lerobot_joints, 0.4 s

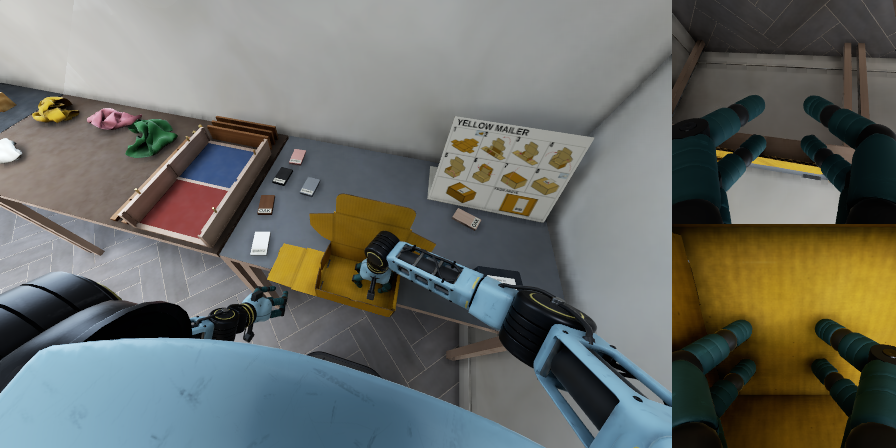R joints 46 11 -89 70 50 -70 -25, 399 -11 818, 0 0 -100, -1 100 0, 47, tips 18 -32 131, 19 32 131, -19 32 131, -19 -32 131. L joints -33 49 -33 101 -40 -19 2, 280 262 783, 62 -18 -76, 11 98 -15, 28, tips 19 22 131, 19 -22 131, -19 -23 131, -19 22 131. Torso joints 862. Base. Camera 115 21 1549, 53 15 -84, 28 -96 0
{"right_j1.pos": 45.6, "right_j2.pos": 10.5, "right_j3.pos": -88.6, "right_j4.pos": 69.6, "right_j5.pos": 50.0, "right_j6.pos": -69.9, "right_j7.pos": -24.9, "right_grip.pos": 42, "right_thumb_x.pos": 18.4, "right_thumb_y.pos": -31.8, "right_thumb_z.pos": 131.3, "right_index_x.pos": 18.6, "right_index_y.pos": 31.6, "right_index_z.pos": 131.3, "right_middle_x.pos": -18.6, "right_middle_y.pos": 31.5, "right_middle_z.pos": 131.3, "right_ring_x.pos": -18.6, "right_ring_y.pos": -32.4, "right_ring_z.pos": 131.2, "left_j1.pos": -32.7, "left_j2.pos": 49.2, "left_j3.pos": -33.0, "left_j4.pos": 101.3, "left_j5.pos": -40.2, "left_j6.pos": -19.4, "left_j7.pos": 1.5, "left_grip.pos": 25, "left_thumb_x.pos": 18.7, "left_thumb_y.pos": 22.4, "left_thumb_z.pos": 130.9, "left_index_x.pos": 18.6, "left_index_y.pos": -22.3, "left_index_z.pos": 131.1, "left_middle_x.pos": -18.6, "left_middle_y.pos": -23.1, "left_middle_z.pos": 131.0, "left_ring_x.pos": -18.6, "left_ring_y.pos": 22.5, "left_ring_z.pos": 131.0, "t1.pos": 861.7, "forward.pos": 0.0, "left.pos": 0.0, "turn_left.pos": 0.0}

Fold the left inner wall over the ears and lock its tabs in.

{"right_j1.pos": 45.0, "right_j2.pos": 9.6, "right_j3.pos": -89.1, "right_j4.pos": 67.3, "right_j5.pos": 49.7, "right_j6.pos": -68.9, "right_j7.pos": -25.5, "right_grip.pos": 49, "right_thumb_x.pos": 19.4, "right_thumb_y.pos": -33.9, "right_thumb_z.pos": 131.3, "right_index_x.pos": 18.6, "right_index_y.pos": 36.7, "right_index_z.pos": 131.3, "right_middle_x.pos": -18.6, "right_middle_y.pos": 37.5, "right_middle_z.pos": 131.3, "right_ring_x.pos": -18.6, "right_ring_y.pos": -32.3, "right_ring_z.pos": 131.0, "left_j1.pos": -28.0, "left_j2.pos": 43.0, "left_j3.pos": -32.1, "left_j4.pos": 93.5, "left_j5.pos": -45.1, "left_j6.pos": -15.9, "left_j7.pos": 2.2, "left_grip.pos": 25, "left_thumb_x.pos": 18.7, "left_thumb_y.pos": 22.4, "left_thumb_z.pos": 130.9, "left_index_x.pos": 18.6, "left_index_y.pos": -22.5, "left_index_z.pos": 131.5, "left_middle_x.pos": -18.6, "left_middle_y.pos": -23.0, "left_middle_z.pos": 131.0, "left_ring_x.pos": -18.6, "left_ring_y.pos": 23.1, "left_ring_z.pos": 131.0, "t1.pos": 860.9, "forward.pos": -0.1, "left.pos": 0.0, "turn_left.pos": 0.0}
